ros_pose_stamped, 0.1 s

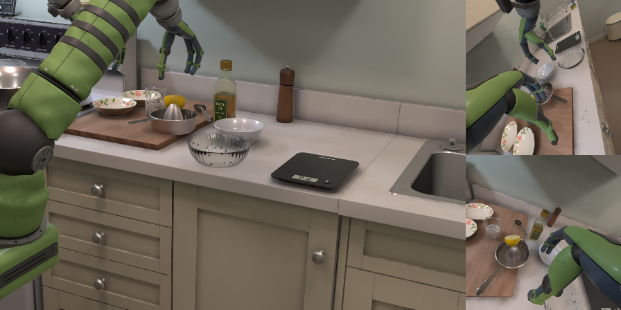R 764 -156 216, 4 11 -99, 96 -29 0, 85, tips 15 -6 145, 23 92 144, 6 95 144. L 709 51 216, 15 1 -99, -50 87 -7, 75, tips 15 4 144, 23 -85 144, 6 -86 143. Camera -873 -1063 605, 87 39 -31, 42 -91 4
right_pose: {position: {x: 0.7641, y: -0.1561, z: 0.2156}, orientation: {x: -0.803, y: -0.593, z: -0.049, w: 0.035}}
right_gripper: {position: 0.0852}
right_thumb: {thumb_x: 0.0153, thumb_y: -0.0064, thumb_z: 0.1450}
right_index: {index_x: 0.0227, index_y: 0.0923, index_z: 0.1444}
right_middle: {middle_x: 0.0060, middle_y: 0.0952, middle_z: 0.1437}
left_pose: {position: {x: 0.7089, y: 0.0507, z: 0.2155}, orientation: {x: -0.259, y: 0.963, z: -0.014, w: 0.077}}
left_gripper: {position: 0.0747}
left_thumb: {thumb_x: 0.0151, thumb_y: 0.0043, thumb_z: 0.1441}
left_index: {index_x: 0.0227, index_y: -0.0854, index_z: 0.1435}
left_middle: {middle_x: 0.0059, middle_y: -0.0856, middle_z: 0.1434}

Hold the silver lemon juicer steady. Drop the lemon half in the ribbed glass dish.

right_pose: {position: {x: 0.8179, y: -0.1263, z: 0.2025}, orientation: {x: -0.817, y: -0.572, z: -0.060, w: 0.039}}
right_gripper: {position: 0.0936}
right_thumb: {thumb_x: 0.0153, thumb_y: -0.0134, thumb_z: 0.1440}
right_index: {index_x: 0.0227, index_y: 0.0933, index_z: 0.1444}
right_middle: {middle_x: 0.0060, middle_y: 0.0942, middle_z: 0.1437}
left_pose: {position: {x: 0.7132, y: 0.0383, z: 0.1995}, orientation: {x: -0.169, y: 0.981, z: -0.021, w: 0.088}}
left_gripper: {position: 0.0654}
left_thumb: {thumb_x: 0.0151, thumb_y: -0.0009, thumb_z: 0.1451}
left_index: {index_x: 0.0227, index_y: -0.0804, index_z: 0.1435}
left_middle: {middle_x: 0.0059, middle_y: -0.0806, middle_z: 0.1434}
